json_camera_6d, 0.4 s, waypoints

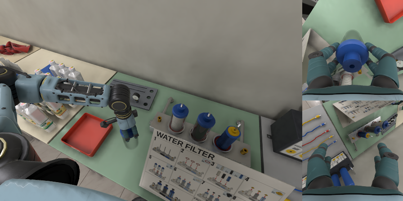R 530 139 213, -37 33 87, -59 -80 6, 112, tips 19 -66 131, 19 66 131, -19 66 131, -19 -66 131. L -99 133 617, 0 64 77, -43 -69 58, 55, tips 20 35 130, 19 -37 131, -19 -36 131, -19 35 131. Base. Head 25 50. Camera 1507, 0 -64 -76
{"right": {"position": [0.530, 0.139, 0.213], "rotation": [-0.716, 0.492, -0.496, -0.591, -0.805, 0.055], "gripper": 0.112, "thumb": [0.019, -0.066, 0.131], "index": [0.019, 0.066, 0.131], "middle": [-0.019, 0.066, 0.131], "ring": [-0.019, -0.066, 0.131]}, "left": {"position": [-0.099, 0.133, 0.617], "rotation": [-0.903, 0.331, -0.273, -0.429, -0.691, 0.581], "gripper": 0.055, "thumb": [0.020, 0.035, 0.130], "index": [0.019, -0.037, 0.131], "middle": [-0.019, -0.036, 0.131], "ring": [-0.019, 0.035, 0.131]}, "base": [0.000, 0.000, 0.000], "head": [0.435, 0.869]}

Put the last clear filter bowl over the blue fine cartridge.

{"right": {"position": [0.530, 0.139, 0.213], "rotation": [-0.716, 0.492, -0.495, -0.591, -0.805, 0.055], "gripper": 0.112, "thumb": [0.019, -0.066, 0.131], "index": [0.019, 0.066, 0.131], "middle": [-0.019, 0.066, 0.131], "ring": [-0.019, -0.066, 0.131]}, "left": {"position": [-0.100, 0.028, 0.491], "rotation": [-0.904, 0.330, -0.273, -0.428, -0.692, 0.582], "gripper": 0.040, "thumb": [0.019, 0.015, 0.126], "index": [0.019, -0.004, 0.122], "middle": [-0.019, -0.004, 0.122], "ring": [-0.019, 0.005, 0.122]}, "base": [0.000, 0.000, 0.000], "head": [0.432, 0.870]}
